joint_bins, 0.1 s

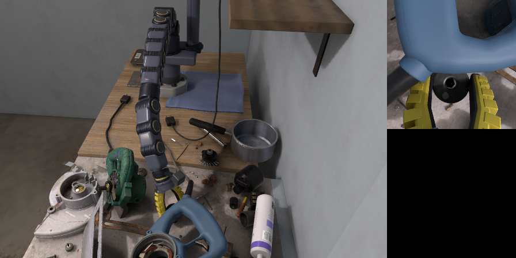R joints -3 31 1 6 -147 -13 -57, 669 108 37, 47 36 -81, 61 -79 0, 43. Camera 1140 189 710, -77 -5 -64, -8 100 2

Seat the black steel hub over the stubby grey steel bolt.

128 129 128 128 128 128 128 98
